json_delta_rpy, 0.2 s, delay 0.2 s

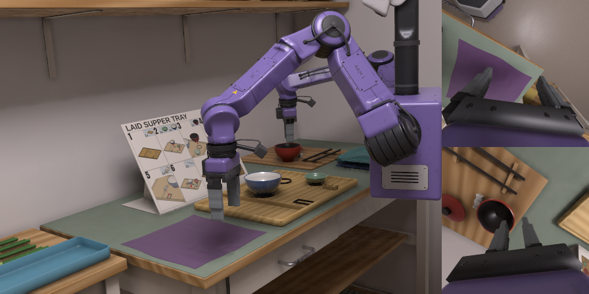R 498 -449 919, 5 -16 -99, -38 91 -16, 30. L 418 422 923, 0 0 -100, 0 100 0, 94. Base. Camera -33 1514 1304, 38 -91 -20, -93 -37 -7

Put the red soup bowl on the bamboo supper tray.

{"right": {"position": {"x": 0.3, "y": -0.1, "z": -0.3}}}
